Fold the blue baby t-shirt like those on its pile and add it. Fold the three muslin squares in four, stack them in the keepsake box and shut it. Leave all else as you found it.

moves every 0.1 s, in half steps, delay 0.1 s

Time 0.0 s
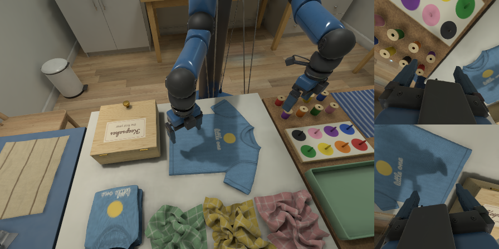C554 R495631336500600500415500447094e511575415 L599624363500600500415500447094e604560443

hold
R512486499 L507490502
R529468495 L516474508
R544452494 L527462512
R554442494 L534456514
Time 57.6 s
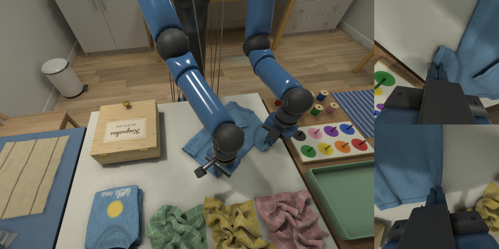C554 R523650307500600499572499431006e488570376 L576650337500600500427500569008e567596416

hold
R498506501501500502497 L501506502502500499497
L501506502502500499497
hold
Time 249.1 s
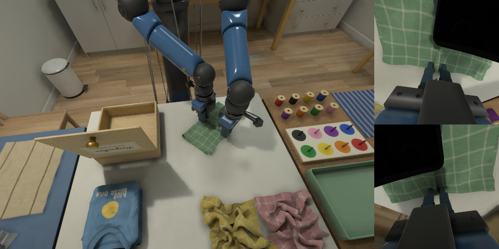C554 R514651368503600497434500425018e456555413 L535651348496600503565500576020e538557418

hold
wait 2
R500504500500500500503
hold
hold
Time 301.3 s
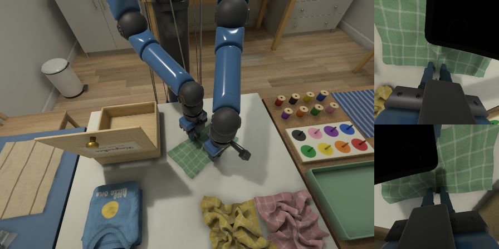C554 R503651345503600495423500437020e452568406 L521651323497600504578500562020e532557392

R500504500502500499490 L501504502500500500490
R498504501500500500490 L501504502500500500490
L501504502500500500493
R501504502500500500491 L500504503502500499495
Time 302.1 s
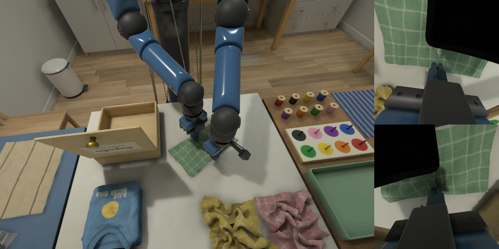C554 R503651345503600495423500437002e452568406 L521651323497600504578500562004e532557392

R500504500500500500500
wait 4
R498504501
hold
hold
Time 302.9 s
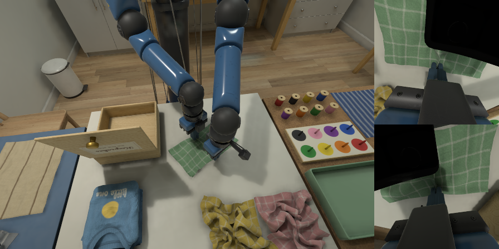C554 R503651345503600496422500437002e453568406 L521651323497600504578500562004e532557392

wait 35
R498486501 L501486502500498503500
R498466501500498503500 L500468500
R500452500498498504500 L500452500498498501500
R501446502 L500444500498498501500
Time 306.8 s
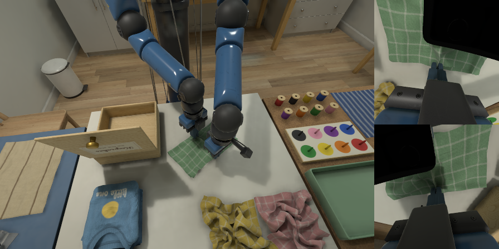C554 R503646345502600495423499436002e452568407 L521646323496600503577501563004e532559395

R500442503498498501500 L500442503497500502500
R500440500497496502500 L501440502497498502500
R498438501495488506500 L501438504496488505500
R496434501493480508500 L502436509495478506500
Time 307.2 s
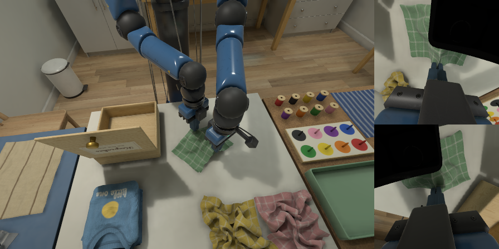C554 R503635345501600494424497435002e450569409 L521635323494600501577504564004e533563401

R491432502492474506500 L504432515492474506500
R490430503490474507500 L504428522490474507500
R487430503492474509500 L503430528492474509500
R484434502492474509500 L502434529492474509500
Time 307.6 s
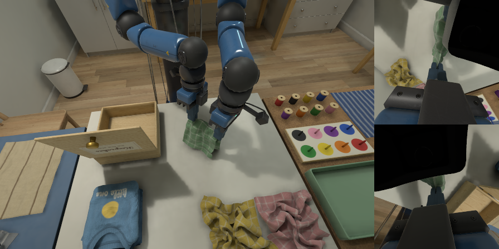C554 R501618345497599486439487422002e449570412 L522618327489599492562513578004e535567410

R481444502490474507500 L502444526492474506500
R477456500490474507500 L498456524492472506500
R469466496492472506500 L489466521492470506500
R460474490492470503500 L476474521492470503500
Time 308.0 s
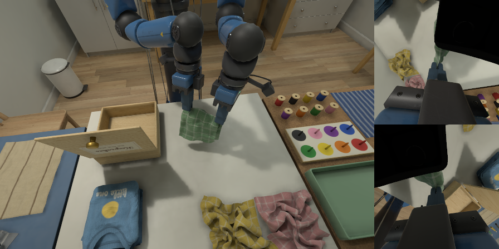C554 R496606346496598479457479412002e447571414 L522606333486598483543521588004e536570418

R446478488493470500500 L457478520493470500500
R432480484493470500500 L441480518493470500500
R423482481492468503500 L429482516494470502500
R421484480492468503500 L424484515494470502500
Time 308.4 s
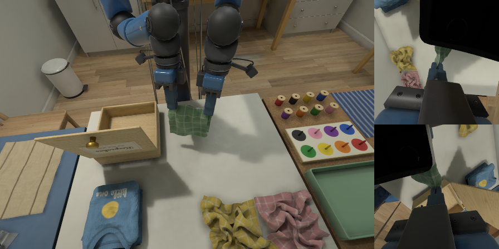C554 R484601343500596473478474406002e441573419 L512601337490596475522527594004e534572424

R425486481491470502500 L425486514494468502500
R429488483491470502500 L430488513494468502500
R441490485492468503500 L440490511491470502500
R453492488494470502500 L456492508491472502500
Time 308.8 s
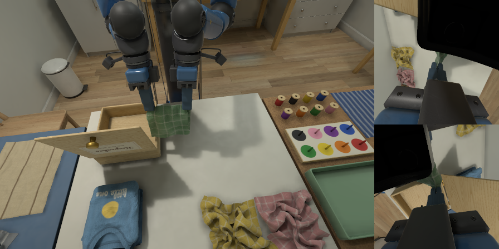C554 R467598339506595468501468405002e435574424 L496598340496595468499532595004e530572426

R475494494496482501500 L476494505497482502500
L493498500
L500500500
R502500499
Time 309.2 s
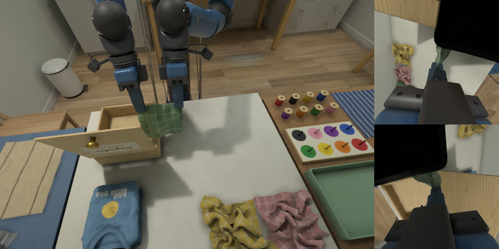C554 R463597337510594467512466407002e433574426 L491598341499594465489534593004e528571426

hold
hold
hold
hold
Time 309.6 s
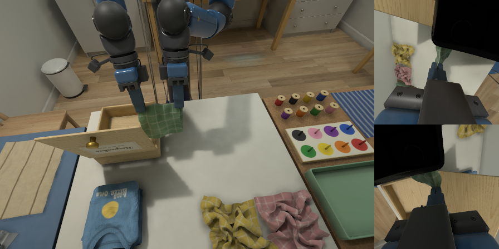C554 R463597337509594467512466407002e433574426 L491598341499594466489534593004e528571426

hold
hold
hold
hold
hold
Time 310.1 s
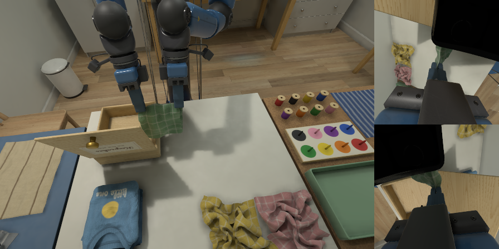C554 R463597337509594467512466407002e433574426 L491598341499594466489534593004e528571426

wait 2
B499496500
B496489500
B493479500
B491470500
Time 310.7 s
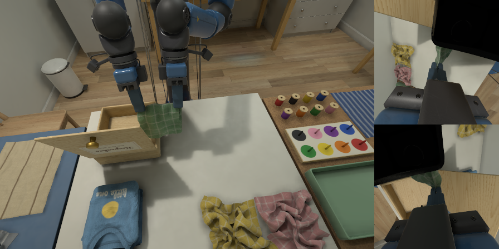C554 R462597337509594467512466407002e431574426 L490598341498594466489534593004e526571426

B489463500
B487459500
B486457501
B486457501
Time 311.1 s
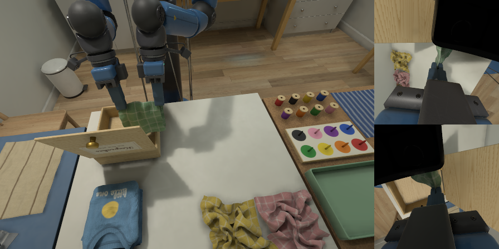C554 R445597340509594467512466407002e416574429 L473598344499594466489534593004e510571429

B487459500
B488463500
B490469500
B493477500
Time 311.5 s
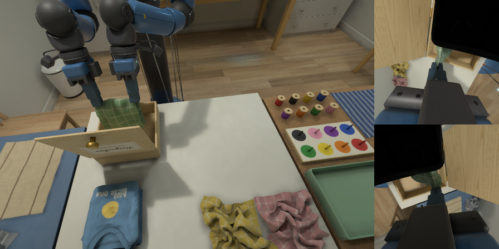C554 R428597344509594467512466407002e397574433 L457597347499594466489534593004e491571433

B496486500
B498494500
hold
hold
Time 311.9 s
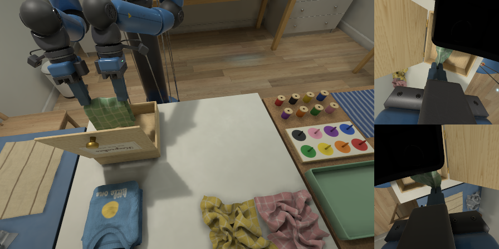C554 R418597345510594467512466407002e389574434 L446597349499594466489534593004e484571434

hold
hold
hold
hold
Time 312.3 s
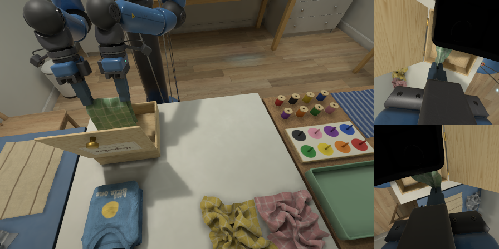C554 R420597345509594467512466407002e390574434 L448598349499594466489534593004e484571434

hold
hold
hold
hold
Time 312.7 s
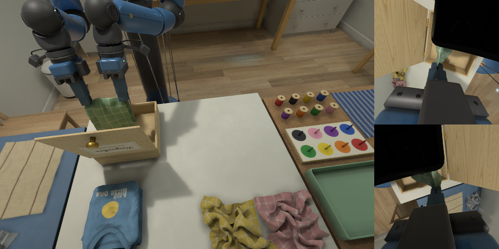C554 R419597345509594467512466407002e389574434 L447598349499594466489534593004e484571434

hold
R503498523 L503496523
R509496548497500500500 L509494548497500500500
R514494565 L514494565
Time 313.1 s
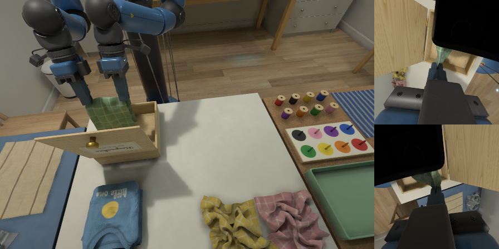C554 R419597347509594467512466407002e389574436 L448597350499594466489534593004e485572436

R513492573497500500500 L515494572496500501500
R509494574497500500500 L509496574496500501500
R504498575497500500500 L501498574497500500500
R497506578 L497506578
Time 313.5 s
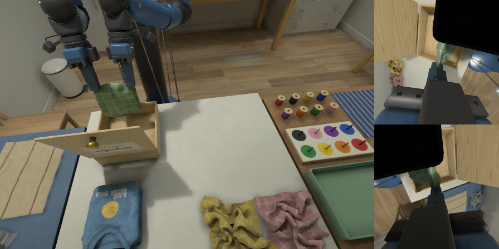C554 R422596360509593465512464408002e383574448 L450596364499593463489537592004e491574448

R492516582 L492516582
R490524573 L492524572
R493530556 L493530556
R497538530502500499500 L497538530503500500500
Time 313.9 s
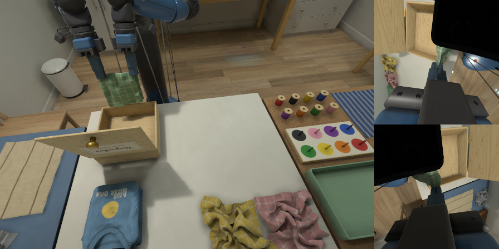C554 R421599379509593464511463408002e371570463 L449599382499592462489538592004e500574459

R501546504504500499500 L501546504504500499500
R501550489506500501500 L501550489506500501500
R501548482506500501500 L501550482506500501500
R504542469506500501500 L503542468507500502500
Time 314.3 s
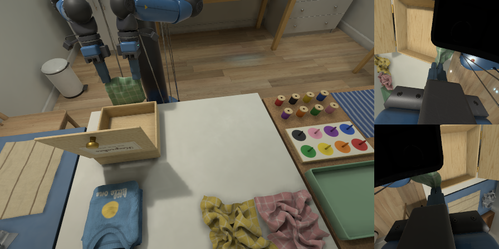C554 R420609382509593466511465407002e369568466 L449609386499593464489535593004e503573462

R506536452508500501500 L505534454508500501500
R509534436508500501500 L507532437508500501500
R509532423508500501500 L509534423508500501500
R509534423508500501500 L510536422508500501500
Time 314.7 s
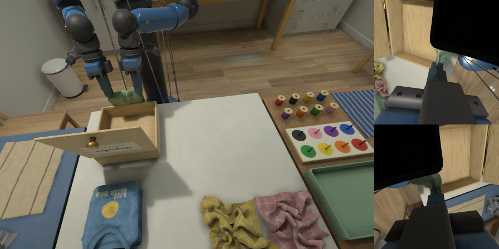C554 R422617372509595471511470405002e377572458 L450617376498595470488530595004e497574457

R507538427508500501500 L510538427508500501500
R507540434508500501500 L507540434508500501500
R508540438508500501500 L507540437508500501500
R506544442508500501500 L507542444508500501500
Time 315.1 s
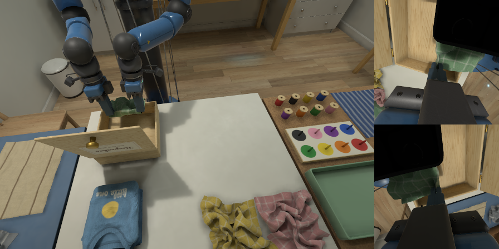C554 R423626356508597478511477403002e387574442 L452626359497597477488523597004e490573444

R506548448507500502500 L506546448506500501500
R506548455506500501500 L505548454506500501500
R505544461506500501500 L505546461506500501500
R504540466 L503540468
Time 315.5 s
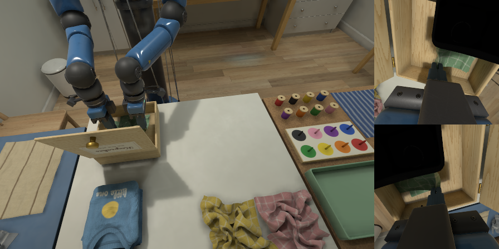C554 R425637344507598484512483402002e392573428 L453637348497598483488517598004e486571431

R504536472503500500500 L502536473503500500500
R501530479 L503530478
R502524483 L502524483
R501514492 L501514492
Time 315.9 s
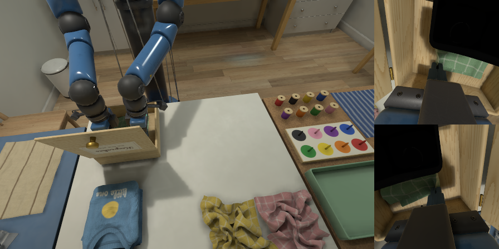C554 R426645338507599487512486402002e395571419 L454645341496599485488514598004e483568422

L500502497500498500500
hold
hold
R500500500503500500500
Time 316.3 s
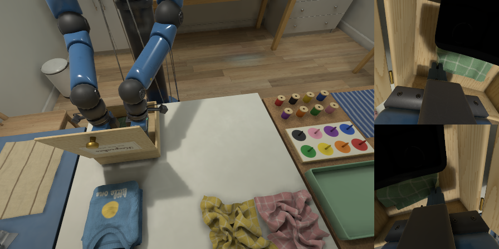C554 R426647337507599486512485402002e395571418 L454647340496599485488514598004e483567421

hold
hold
R500500500500500500514 L500500500500500500512
hold
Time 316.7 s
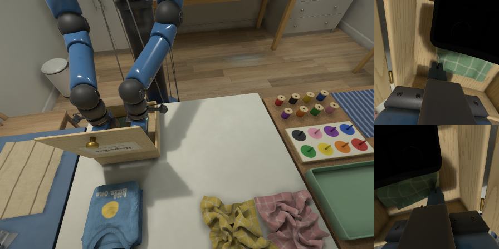C554 R426647337507599487512487402002e396571417 L454647340496599485488514598004e483567421

hold
hold
hold
L500500500
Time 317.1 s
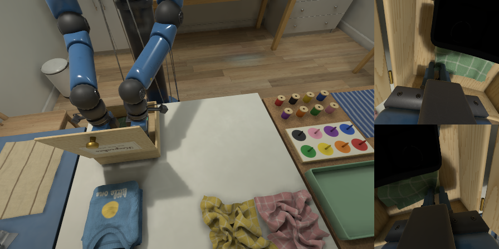C554 R426647337507599487512487402016e396571417 L454647340496599485488514598016e483567421

hold
R501498494 L501498494
R501496489 L501496489
R502492486 L502492486
R502488486 L502488486
